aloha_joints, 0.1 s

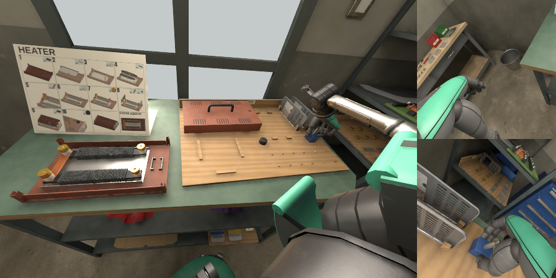R joints 113 110 -110 90 -132 88 -81, 250 -741 43, 0 0 -100, -44 -90 0, 32, tips 15 24 124, 24 70 125, 7 70 125, -10 41 66, -21 39 59. L joints 89 112 -69 137 69 -76 61, 377 424 166, -1 0 -100, -85 -52 1, 96, tips 15 12 123, 21 -106 124, 4 -106 125, -13 -107 122, -28 -104 102. Torso joints 212. Base. Head -35 37. Camera 141 -50 444, 55 -46 -70, -57 -82 9
[1.546, 1.948, -1.212, 2.398, 1.197, -1.322, 1.068, 1.00, 0.015, 0.012, 0.123, 0.021, -0.106, 0.124, 0.004, -0.106, 0.125, -0.013, -0.107, 0.122, -0.028, -0.104, 0.102, 1.966, 1.927, -1.911, 1.570, -2.296, 1.543, -1.406, 0.33, 0.015, 0.024, 0.124, 0.024, 0.070, 0.125, 0.007, 0.070, 0.125, -0.010, 0.041, 0.066, -0.021, 0.039, 0.059, 0.212, 0.000, 0.000, 0.000, -0.614, 0.643]

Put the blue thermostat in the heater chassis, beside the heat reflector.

[1.546, 1.948, -1.212, 2.398, 1.196, -1.323, 1.068, 1.00, 0.015, 0.012, 0.123, 0.021, -0.106, 0.124, 0.004, -0.106, 0.125, -0.013, -0.107, 0.122, -0.028, -0.104, 0.102, 1.963, 1.922, -1.917, 1.564, -2.293, 1.536, -1.402, 0.26, 0.015, 0.026, 0.124, 0.024, 0.065, 0.125, 0.007, 0.065, 0.125, -0.010, 0.041, 0.066, -0.021, 0.039, 0.059, 0.212, 0.000, 0.000, 0.000, -0.614, 0.643]
